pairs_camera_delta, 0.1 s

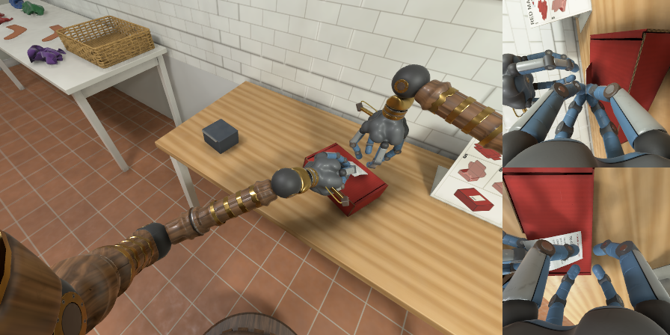R 417 -38 805, 3 65 76, 97 17 -18, 44, tips 0 -32 179, 32 0 179, 0 32 179, -32 0 179. L 324 4 780, 81 -13 57, 15 99 2, 2, tips 0 11 179, 11 0 179, 0 -11 179, -12 0 178. Base. Camera 727, 0 -65 -76

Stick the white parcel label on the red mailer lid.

R: position x=-7 y=+11 z=+13 rotation rx=+1.4 ry=+1.8 rz=-1.6 grip=+1 thumb thumb_x=+0 thumb_y=+0 thumb_z=-1 index index_x=+0 index_y=+0 index_z=+0 middle middle_x=+0 middle_y=+0 middle_z=+0 ring ring_x=+0 ring_y=+0 ring_z=+0 | L: position x=-3 y=+10 z=+12 rotation rx=+0.1 ry=+0.2 rz=-0.1 grip=-1 thumb thumb_x=+0 thumb_y=-6 thumb_z=-3 index index_x=-9 index_y=+0 index_z=-5 middle middle_x=+0 middle_y=+10 middle_z=-6 ring ring_x=+8 ring_y=+1 ring_z=-5 | base forward=+0 left=+0 turn_left=+0.0
